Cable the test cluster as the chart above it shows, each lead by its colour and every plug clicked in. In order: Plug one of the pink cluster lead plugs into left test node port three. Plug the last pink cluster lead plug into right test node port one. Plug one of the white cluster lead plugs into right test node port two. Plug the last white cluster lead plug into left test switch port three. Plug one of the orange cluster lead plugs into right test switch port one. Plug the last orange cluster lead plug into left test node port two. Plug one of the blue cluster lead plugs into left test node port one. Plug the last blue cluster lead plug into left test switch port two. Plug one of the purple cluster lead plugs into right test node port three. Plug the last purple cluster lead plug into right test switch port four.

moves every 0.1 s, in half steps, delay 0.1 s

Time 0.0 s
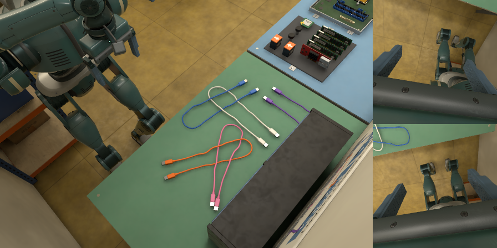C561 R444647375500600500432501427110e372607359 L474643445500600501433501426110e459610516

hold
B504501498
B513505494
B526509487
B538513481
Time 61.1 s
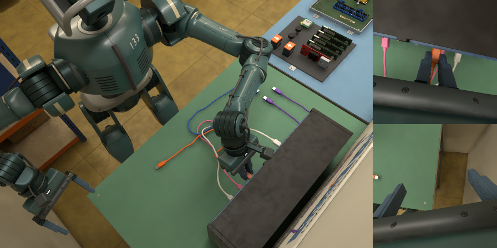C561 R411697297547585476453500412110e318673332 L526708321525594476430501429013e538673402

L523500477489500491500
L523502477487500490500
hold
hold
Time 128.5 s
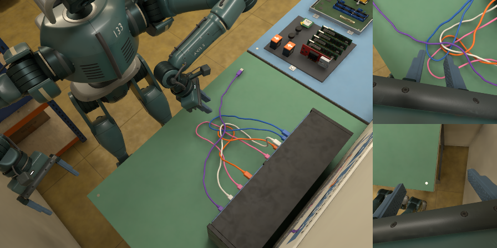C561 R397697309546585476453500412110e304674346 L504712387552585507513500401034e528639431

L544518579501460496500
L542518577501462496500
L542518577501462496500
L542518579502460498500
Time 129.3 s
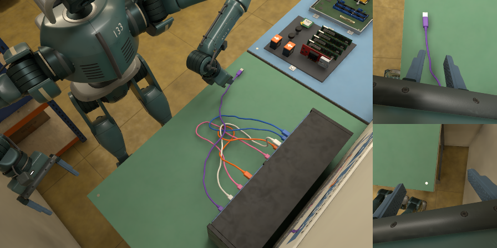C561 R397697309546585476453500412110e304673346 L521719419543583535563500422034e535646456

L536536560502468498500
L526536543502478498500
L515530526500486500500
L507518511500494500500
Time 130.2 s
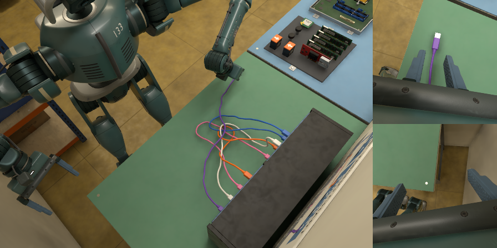C561 R397697309546585476453500412110e304673346 L528728431535582545578500438034e536655470

hold
L502500498
hold
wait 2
L507512509
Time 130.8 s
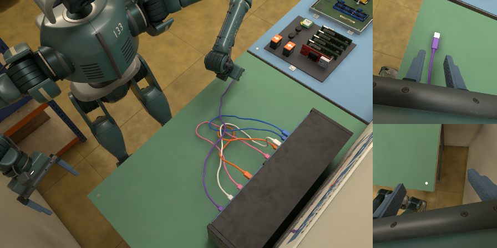C561 R397697309546585476453500412110e304673346 L528728431535582545578500438034e536655470

L514526518e499522524
L517534524e498534532
L519536524e496538531
L517534520e496532529
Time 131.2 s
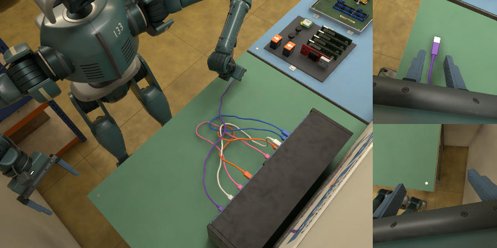C561 R397697309546585476453500412110e304673346 L531733434535582545579500438034e536659474

L514530516
L512522513
L507516509
L503508506
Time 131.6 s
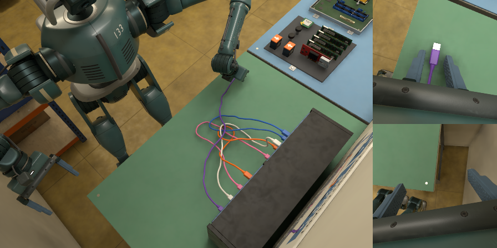C561 R397697309546585476453500412110e304674345 L534739437536582545578500438033e535664479

hold
hold
hold
L502508504500500500466
hold
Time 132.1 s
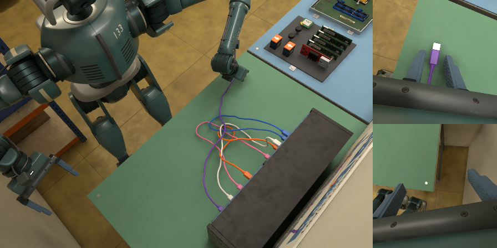C561 R397697309546585476453500412110e304674346 L534739438536582545578500438029e535664479

hold
hold
hold
hold
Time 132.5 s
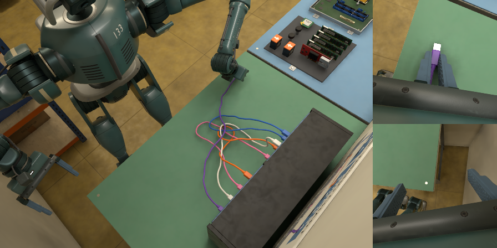C561 R397697309546585476453500412110e304674346 L534739438536582545578500438013e535664479

L502506502
L500486498e499504504
L495460491500502500500e499498504
L485428476500504500500e501486492
L477412459502508500500e506468467
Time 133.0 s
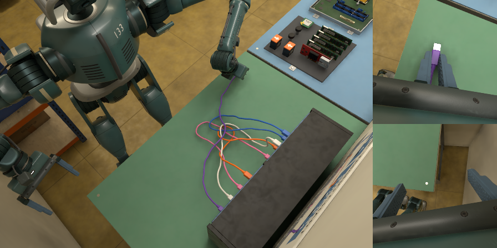C561 R397697309546585476453500412110e304674346 L532731435536582544577500437013e534663479

L472418441502516500500e509456442
L470430425502526500500e511456424
L469444413500532500500e507458414
L468456407500536500500e499450407
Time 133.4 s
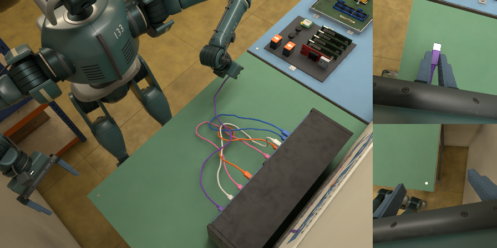C561 R397697309546585476453500412110e304674345 L527716423542582539568500427013e536656469

L470462403500538500500e486434405
L470462403500538500500e479438412
L468462403500536500500e472442419
L468464403498536500500e467446426
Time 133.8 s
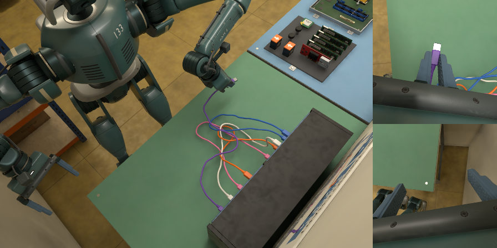C561 R397697309546585476453500412110e304674345 L519707399552582525542501409013e532641445

L468466403498538500500e468458434
L468470403500538500500e470474435
L468476401500538500500e470486437
L468482401498538500500e470490441
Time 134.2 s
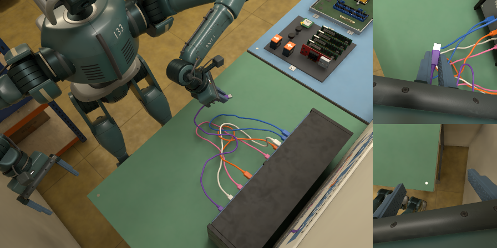C561 R397697309546585476453500412110e304674345 L513701381556582512519501402013e527635434

L466486402498538500500e471494445
L466490403500538500500e469498445
L466494402500538500500e469502447
L466498402498538500500e469506449
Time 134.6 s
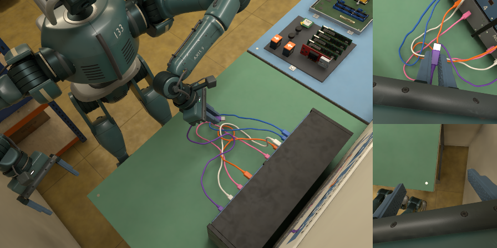C561 R397697309546585476453500412110e304674345 L506698360557582496492501400013e520634421

L466502402498538500500e472514451
L464506404498538500500e474524451
L464508404498538500500
L464508402498538500500
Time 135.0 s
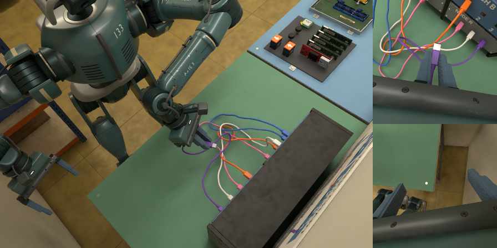C561 R397697309546585476453500412110e304674345 L498699339554582480465500406013e513636410

L464508402500538500500
L466508403498538500500
L476514408498534500500
L492520416498530500500e474526471
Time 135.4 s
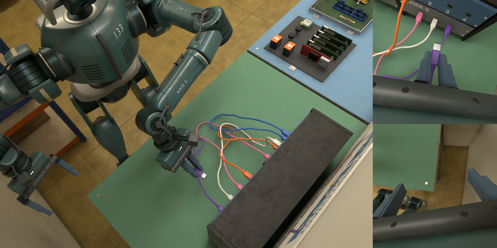C561 R397697309546585476453500412110e304674346 L490701319546582466440500420013e506642401

L514526432498522500500
L530526450498514500500
L534518466500508500500
L527508476
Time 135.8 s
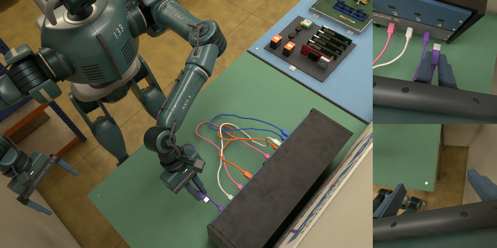C561 R397697309546585476453500412110e304674345 L493706305541582460430500429013e502648395

L514502486
hold
hold
L500500502
L502500500
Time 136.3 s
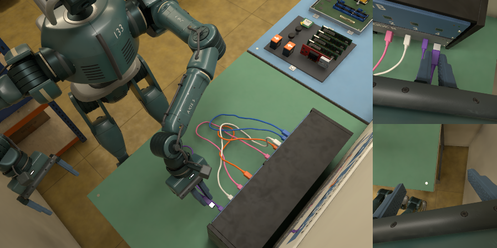C561 R397697309546585476453500412110e304674345 L496707303541582459429500430013e502650394

L511500493
L518500484500498502500
L518500484
L512500486
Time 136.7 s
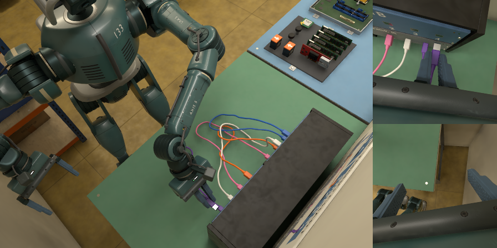C561 R397697309546585476453500412110e304674345 L499707301540582460430500429013e501652393

L509500491
L507500493
L505500493
L505500493
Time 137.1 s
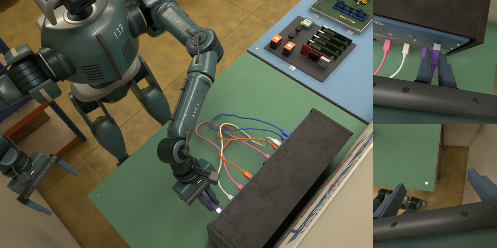C561 R397697309546585476453500412110e304674345 L501707299540582460430500429013e500653393

L505500493
L507500493
L505498495
L504498498498500498500
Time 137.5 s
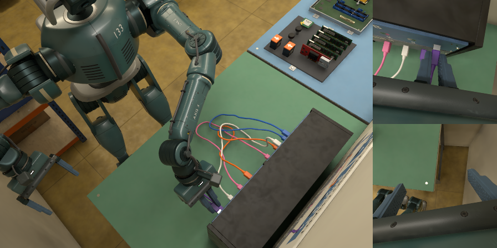C561 R397697309546585476453500412110e304674346 L501707298540583461430500429013e499654392

L504498498
hold
L505498495
L511498491498500498500
L516498486496500497500
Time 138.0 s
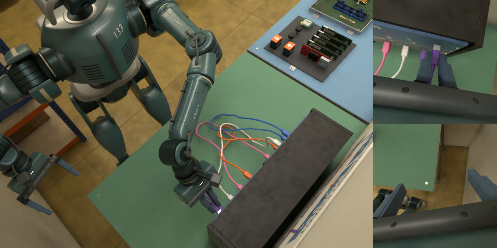C561 R397697309546585476453500412110e304674345 L501707298540583460430500429013e499654392

L520498481
L524498479496500497500
L525498477493500495500
L522498479
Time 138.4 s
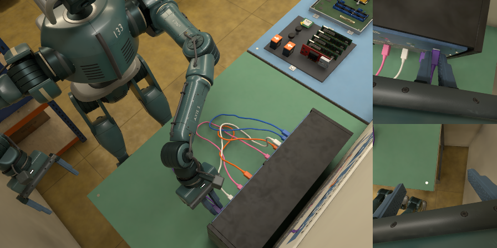C561 R397697310546585475453500412110e304674346 L503707296540582460430500429013e498655391

L522498479491500493500e498498500
L522500479487500492500e504494503
hold
hold
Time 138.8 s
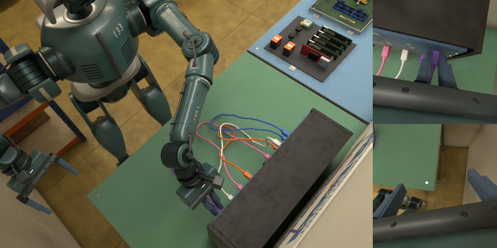C561 R397697310546585475453500412110e304674346 L503707296541581459430500429013e498654391

L522500479491500493500
hold
hold
L514498486494500497500
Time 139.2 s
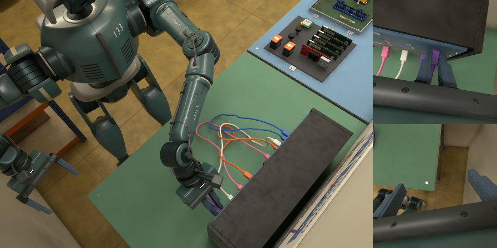C561 R397697310546585475453500412110e304674346 L503707296542581458429500429013e498654391

L509498493496500499500
L502498498498500500500
L498498502500500502500
hold
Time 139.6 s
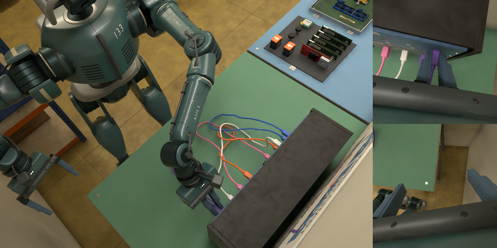C561 R397697309546585476453500412110e304674345 L503707296542581458429500429013e499654392

L496498502
hold
hold
L496498502500500500521
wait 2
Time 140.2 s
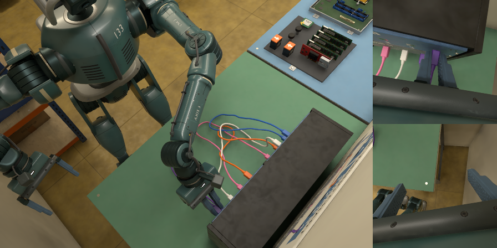C561 R397697309546585476453500412110e304674345 L503707297541581458429500429019e499653392

hold
hold
hold
L495490507
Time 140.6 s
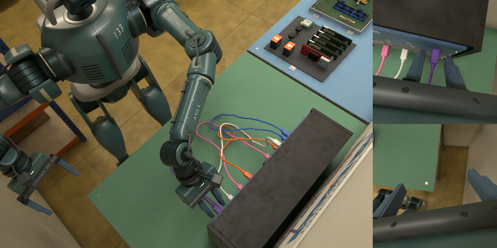C561 R397697309546585476453500412110e304674346 L503707297541581458429500429034e499653392

L482472520
L473454542
L470444566e533444540
L477448588e543440555
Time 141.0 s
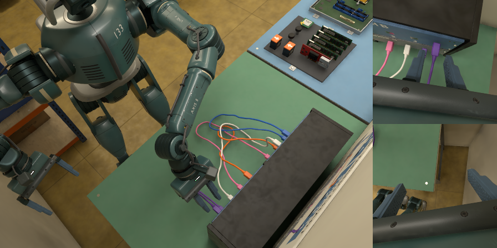C561 R397697309546585476453500412110e304674346 L498700303541581458429499429034e504646397

L487460602502500502500e553450566
L496472609e553460570
L500474611
L499476605502498502500
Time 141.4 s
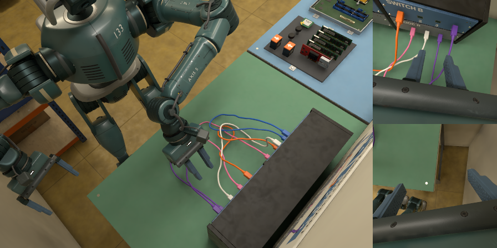C561 R397697309546585476453500412110e304674345 L496692324541581458429499430034e515636412

L500478597
L500484579
L501488556
L500494532
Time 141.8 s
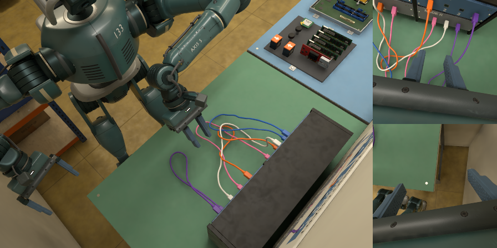C561 R397697309546585476453500412110e304674345 L496687341540581458429499429034e520634422

L500498514
L500500504502500500500
hold
hold
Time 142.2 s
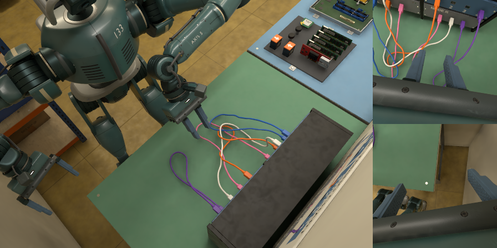C561 R397697309546585476453500412110e304674345 L496686346541582459430499429034e522633425

hold
hold
hold
hold
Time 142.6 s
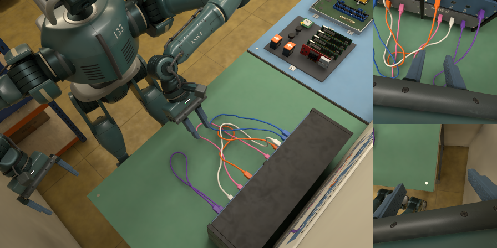C561 R397697309546585476453500412110e304674345 L496686346541582459429500429034e522633425

hold
hold
hold
hold
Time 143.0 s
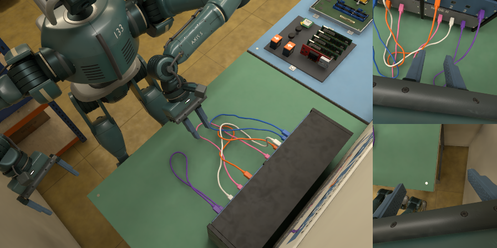C561 R397697309546585476453500412110e304674345 L496686346541582459429500429034e522633425

done
